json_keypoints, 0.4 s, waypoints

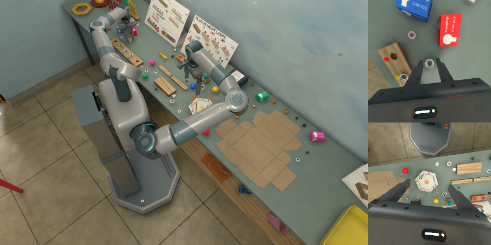R 438 61 296, 0 0 -100, 0 100 0, 128. L 306 910 30, 0 0 -100, 100 8 0, 44. Base. Camera -2 -732 1364, 23 47 -85, 90 -43 1
{"right": {"points": [438.6, 60.7, 416.4, 438.2, -13.5, 296.5, 438.3, 134.5, 296.3]}, "left": {"points": [305.8, 910.0, 150.3, 337.5, 912.5, 30.2, 273.5, 907.7, 30.4]}, "base": [0.0, 0.0, 0.000]}

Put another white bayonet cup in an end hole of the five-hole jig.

{"right": {"points": [438.3, 60.3, 416.4, 438.0, -13.9, 296.5, 438.1, 134.1, 296.3]}, "left": {"points": [305.4, 910.0, 149.4, 317.3, 911.0, 29.4, 293.2, 909.2, 29.4]}}
